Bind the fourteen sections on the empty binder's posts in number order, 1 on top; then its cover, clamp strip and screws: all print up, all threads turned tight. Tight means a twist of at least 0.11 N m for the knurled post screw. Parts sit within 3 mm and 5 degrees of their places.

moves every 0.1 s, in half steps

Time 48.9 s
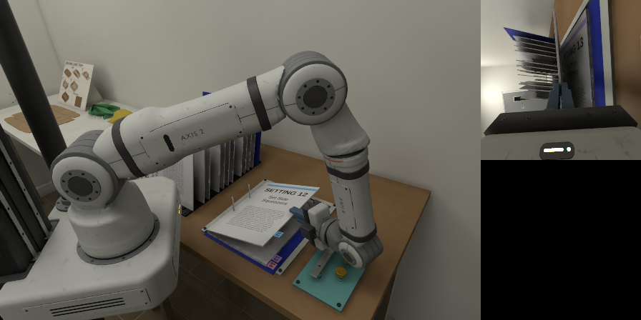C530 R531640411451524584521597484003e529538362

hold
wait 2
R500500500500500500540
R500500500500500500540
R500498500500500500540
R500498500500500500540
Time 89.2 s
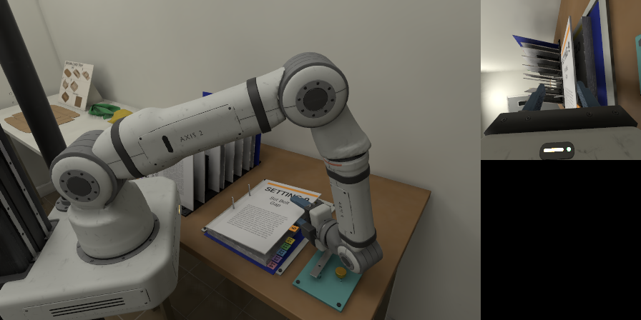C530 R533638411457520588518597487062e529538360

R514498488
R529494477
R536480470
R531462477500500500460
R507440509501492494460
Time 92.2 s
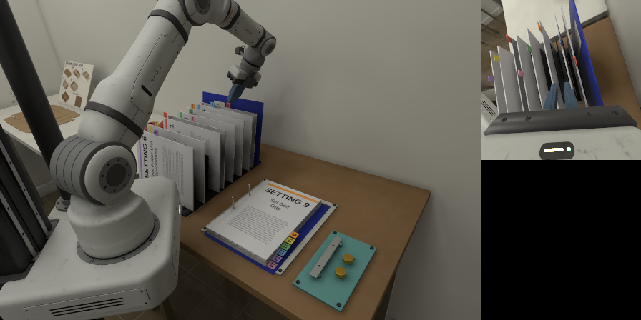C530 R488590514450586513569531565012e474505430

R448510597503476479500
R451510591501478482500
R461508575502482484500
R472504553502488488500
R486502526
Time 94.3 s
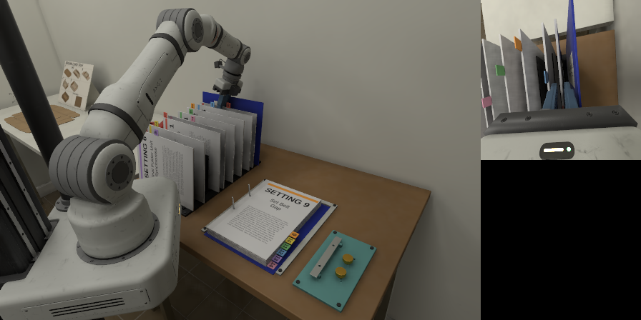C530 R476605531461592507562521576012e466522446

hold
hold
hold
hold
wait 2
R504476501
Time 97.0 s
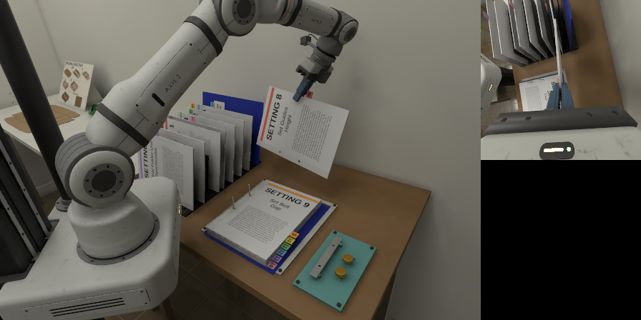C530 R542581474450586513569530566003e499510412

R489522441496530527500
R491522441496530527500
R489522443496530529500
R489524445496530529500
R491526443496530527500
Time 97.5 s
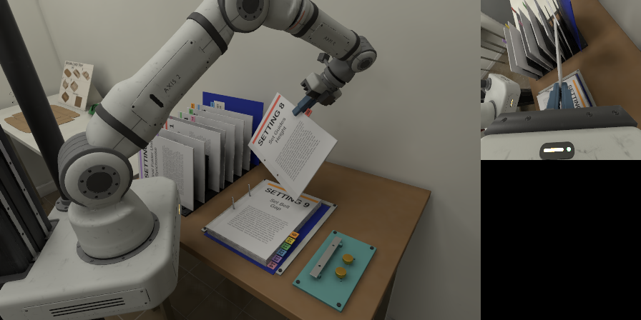C530 R540588459436572526574549546003e503508403

R493526442496530527500
R493526442496530527500
R493528444496530529500
R493530442496530529500
R493530442496530529500
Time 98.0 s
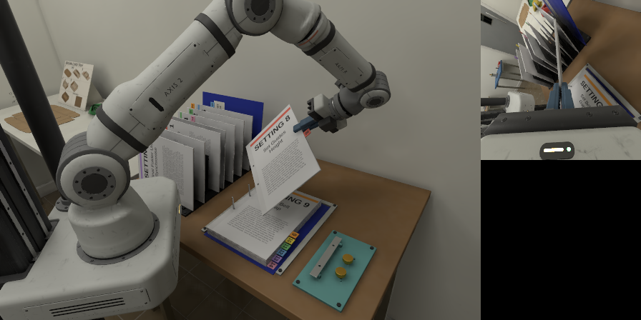C530 R538595445429557542569568525003e509508393

R493530444496530527500
R493530444496530527500
R495532444496528529500
R495534444496528529500
R495536444496530529500
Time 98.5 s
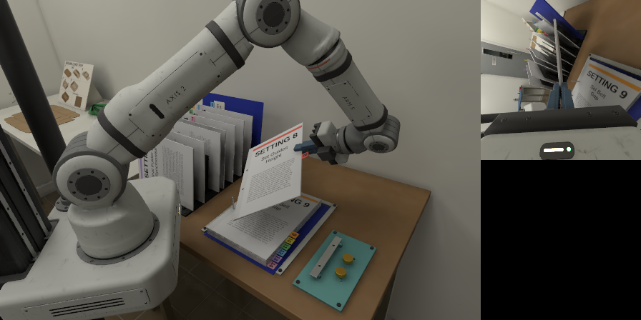C530 R537603431431541559555583506003e515512382

R495536444496530529500
R497536444496530529500
R498538446496528529500
R496540450496530527500
R493546465498528527500
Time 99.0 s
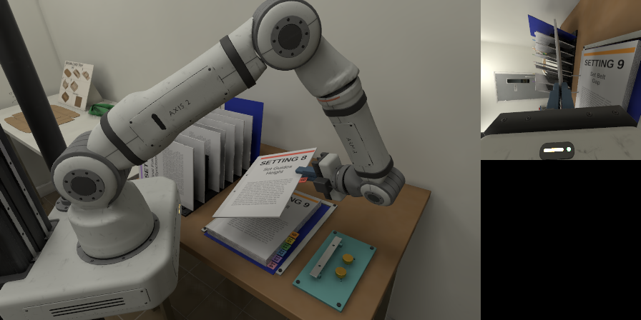C530 R536613418441528576533594492003e521519370

R491552479498526525500
R491550493497520521500
R492540501498516514500
R492522503500508510500
hold
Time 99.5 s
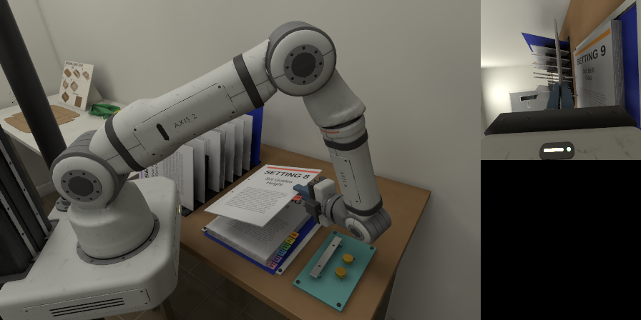C530 R534624415451520585517598486003e525527365

hold
hold
hold
hold
R500508500502500500500
R500518500
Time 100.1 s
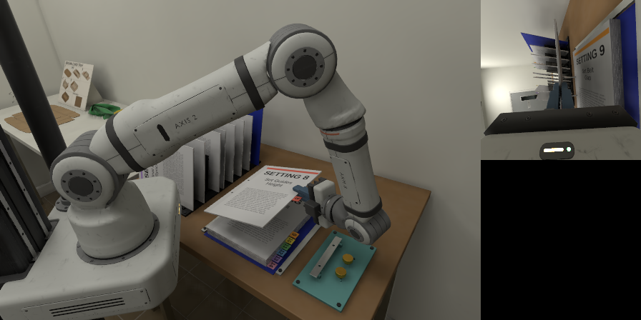C530 R534625416450520584517598487003e526528365

R500522500
R500522500
R500532500
R500544500
R500548500
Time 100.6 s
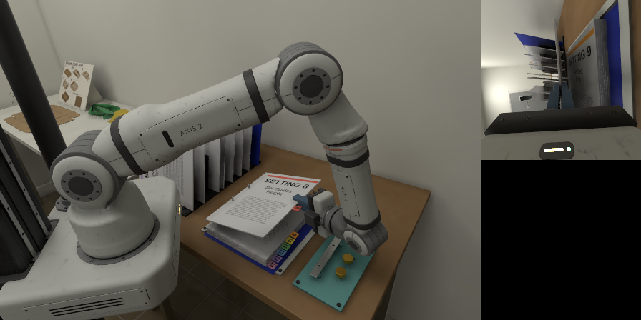C530 R534634416450520585517598487003e528535365

R500540500500500500500
R500524500
hold
hold
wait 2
R500498500500500500540
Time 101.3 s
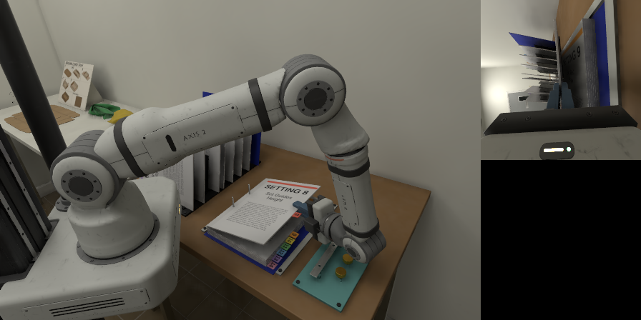C530 R534638416450520584517598487003e530540365

R500498500500500500540
R500500500500500500540
R500500500500500500540
R500500498500500500534
hold
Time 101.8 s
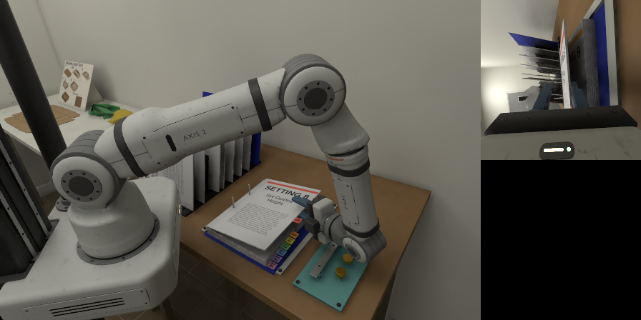C530 R534638416451521584518597486042e530539365

hold
hold
R502498500
R514498488
R529494475
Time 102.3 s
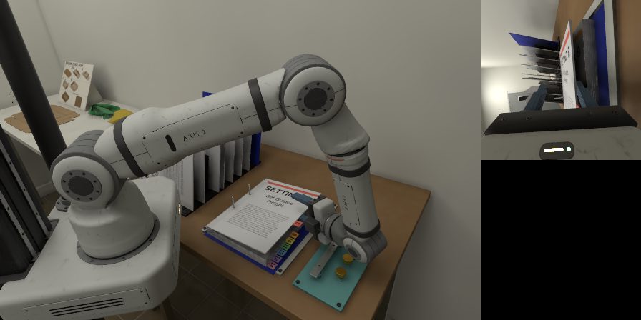C530 R535638415450521584518598486058e530540365

R536478470
R529460477502498498460
R502440502501492492460
R470430527502482484460
R449434548503474477461
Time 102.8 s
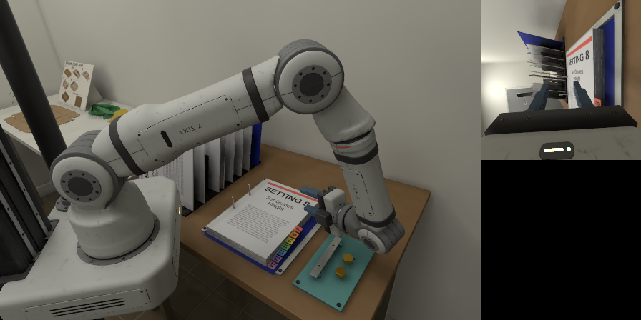C530 R538627413447523582524596488043e527531364

R440448556504470473500
R440458556504470473500
R440460556502470473500
R440458556502470473500
R440458554504468473500
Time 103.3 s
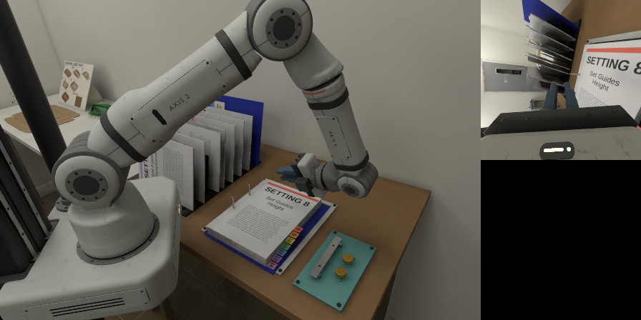C530 R523616427435535567547588499013e517514379

R441460554504470473500
R441460554502470473500
R444460555502470473500
R444460555504468473500
R444462555504468473500
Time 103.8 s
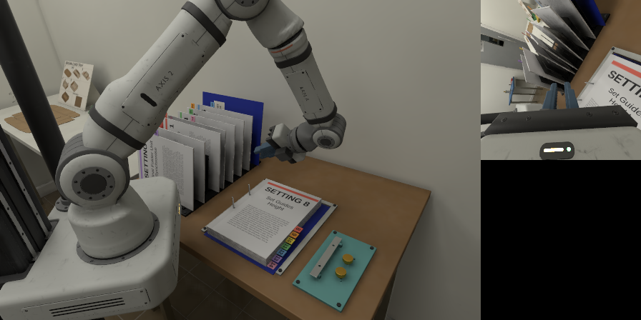C530 R509606441429550549564575516013e502500392

R444460555504470471500
R444460555502470471500
R446460555502470473500
R448460557504470473500
R448462557504470473500
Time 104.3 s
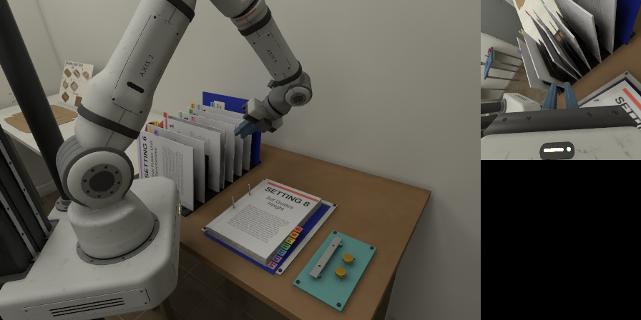C530 R495596455432566532574557536013e484489399

R442466558504470473500
R441472562502470473500
R438480568502470473500
R434488573504470473500
R429496578504470473500
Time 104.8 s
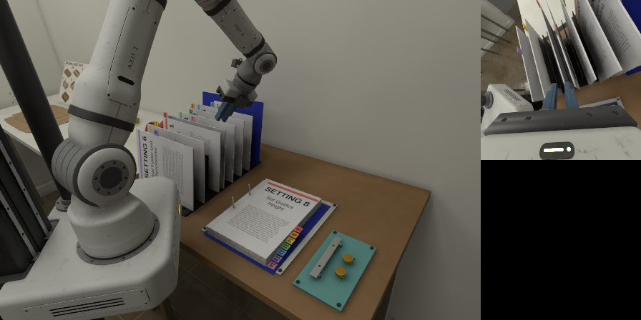C530 R480590472444581517573539557013e468484406

R425504580504470473500
R428510582502472475500
R431512577503474477500
R445510561503480481500
R460506545502486488500
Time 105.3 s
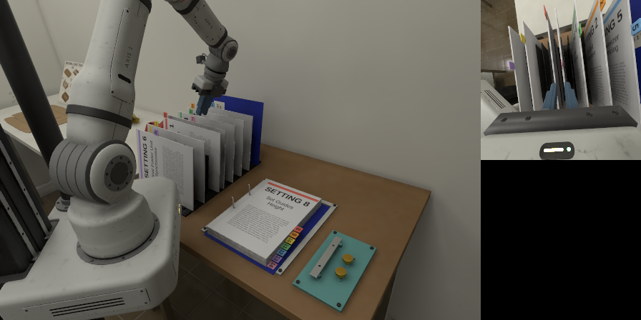C530 R463592491459591507564523574013e457486416

R479504521501492494500
R493500509
R500500500
hold
hold
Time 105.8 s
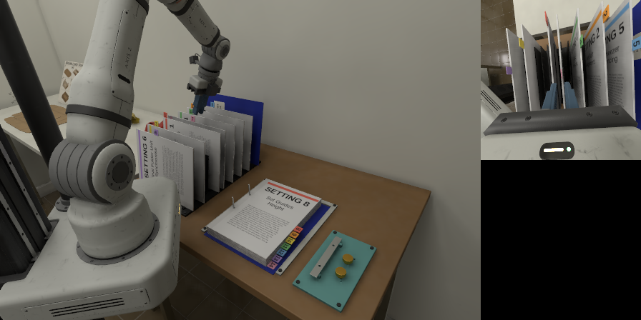C530 R460592494461592506561521576013e455487418

R500516498
R497532496
R495546495
R495548493
R495546493
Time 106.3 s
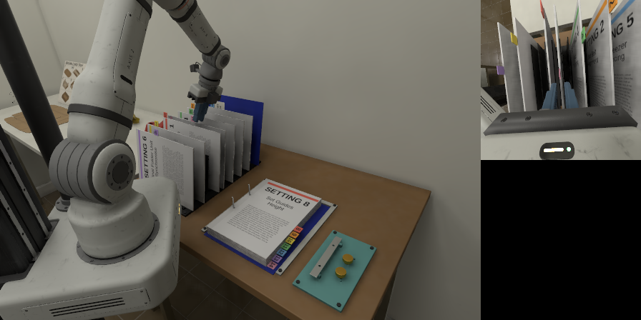C530 R459600493461592506562521576013e456489421

R495538493
R495522497
hold
R500500498
R500500500500500500486
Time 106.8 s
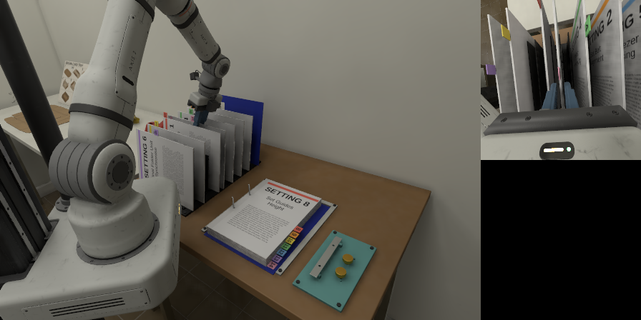C530 R459605492461592506562521576013e456491423

hold
hold
hold
hold
hold
R506476499
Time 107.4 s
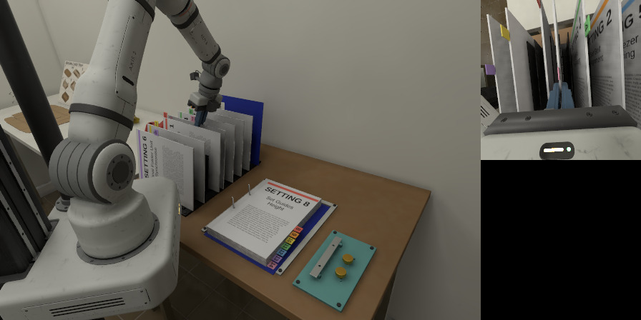C530 R459605492461592507562521576003e456491423

R512450498
R529420491
R546410481
R567420463
R581444445
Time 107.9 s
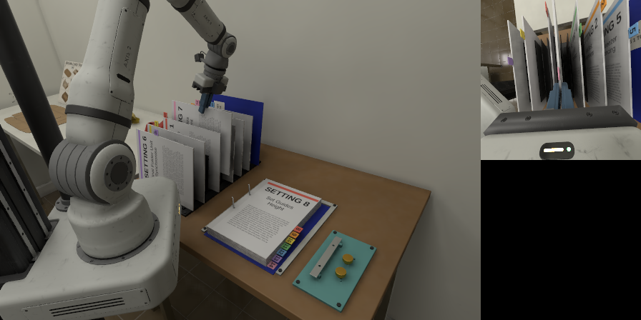C530 R467588488461592506562521576003e457484414

R591468433
R592480429
R594486429
R594488427
R594488429
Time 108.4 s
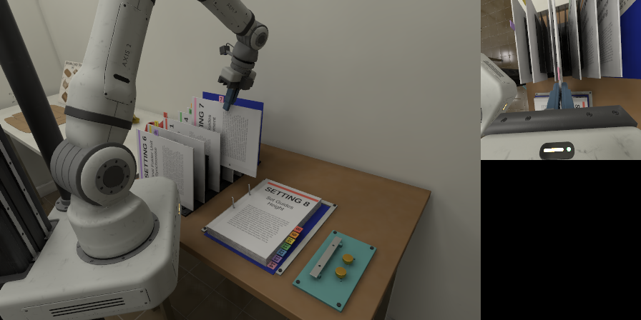C530 R490583471461592507562521576003e465482404

R594488427500500500500
R594486429
R594486427
R594488429
R590490429500502502500
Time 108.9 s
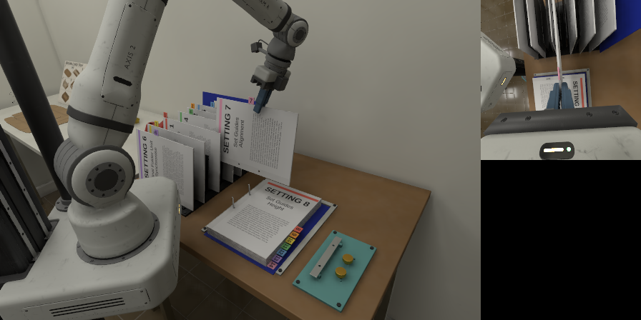C530 R514580452461592507562521576003e474482396

R576500432499510508500
R559510434498518516500
R532520446497524523500
R510528460496528527500
R497530468496530527500
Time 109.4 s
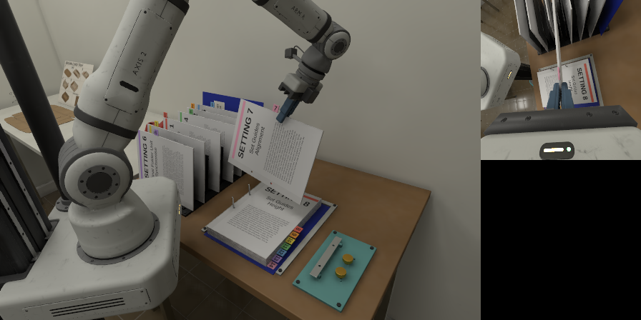C530 R526583438450586513569531565003e485487391

R495530468496530527500
R497530466496530527500
R499530468496530529500
R499530468496530529500
R499530468496530529500
